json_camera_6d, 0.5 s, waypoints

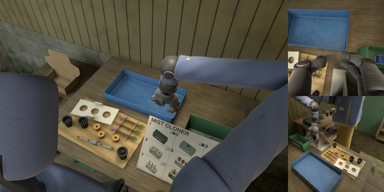R 110 49 1119, 4 37 93, 92 35 -18, 30, tips 0 -27 176, 15 25 178, -15 25 178. Base. Camera 1068, -1 -68 -74
{"arm": {"position": [0.110, 0.049, 1.119], "rotation": [0.397, -0.858, 0.326, 0.917, 0.355, -0.182], "gripper": 0.030, "thumb": [0.000, -0.027, 0.176], "index": [0.015, 0.025, 0.178], "middle": [-0.015, 0.025, 0.178]}, "base": [0.000, 0.000, 0.000]}

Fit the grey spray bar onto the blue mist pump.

{"arm": {"position": [-0.015, 0.049, 1.125], "rotation": [0.385, -0.859, 0.336, 0.922, 0.369, -0.114], "gripper": 0.030, "thumb": [0.000, -0.027, 0.176], "index": [0.015, 0.025, 0.178], "middle": [-0.015, 0.025, 0.178]}, "base": [0.000, 0.000, 0.000]}
